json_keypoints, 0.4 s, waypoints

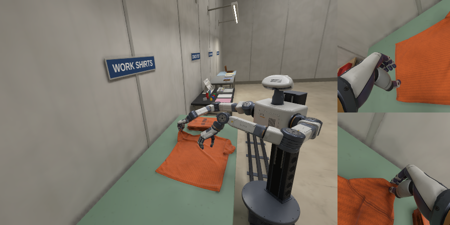R 585 -577 91, 14 -15 -98, 64 -74 20, 2, tips 15 37 125, 21 54 127, 3 54 126, -13 47 122, -27 49 109. L 642 -17 232, 0 0 -100, -87 49 0, 40, tips 15 -19 124, 21 -74 125, 4 -74 125, -13 -75 122, -27 -77 109. Base. Camera 1129 735 795, -30 -89 -33, -93 35 -11
{"right": {"points": [568.4, -559.3, 208.9, 577.5, -569.3, 89.2, 591.8, -585.7, 93.7], "thumb": [14.9, 36.7, 124.9], "index": [20.6, 53.9, 126.6], "middle": [3.4, 54.1, 126.2], "ring": [-12.5, 47.0, 121.8], "little": [-27.2, 48.5, 109.3]}, "left": {"points": [642.0, -16.4, 352.0, 615.4, -2.0, 232.0, 667.6, -31.5, 231.9], "thumb": [15.1, -19.2, 124.5], "index": [21.1, -74.4, 125.0], "middle": [3.9, -74.0, 124.9], "ring": [-12.7, -75.2, 122.0], "little": [-27.4, -76.8, 109.0]}, "base": [0.0, 0.0, 0.000]}

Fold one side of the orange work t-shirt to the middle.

{"right": {"points": [558.1, -548.3, 219.8, 571.5, -564.1, 101.2, 584.4, -578.5, 106.2], "thumb": [18.9, 72.0, 107.7], "index": [19.2, 32.2, 117.2], "middle": [4.6, 42.8, 120.3], "ring": [-12.5, 47.1, 121.8], "little": [-27.1, 48.5, 109.3]}, "left": {"points": [642.0, -16.4, 351.9, 615.5, -1.9, 232.0, 667.7, -31.4, 231.9], "thumb": [14.9, -19.3, 124.5], "index": [20.4, -75.0, 125.3], "middle": [3.9, -74.1, 124.8], "little": [-27.1, -77.1, 108.8]}, "base": [0.1, 0.1, 0.000]}
